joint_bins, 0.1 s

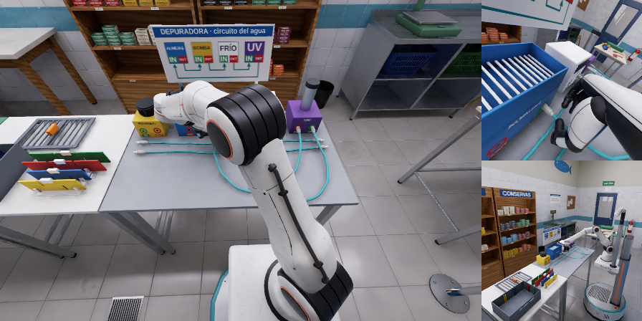R joints -38 33 88 -68 81 112, 658 257 67, 24 4 -97, 32 -95 4, 16, tips 24 40 155, 25 93 157, 9 62 105, -14 57 94, -30 55 84. Torso joints 478. Base. Head -2 52. Camera 17 155 688, 62 -2 -79, -3 -100 0

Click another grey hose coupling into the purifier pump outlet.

128 120 140 127 115 122 30 128 128 128 128 128 128 128 128 128 128 128 128 128 128 128 128 128 128 128 128 128
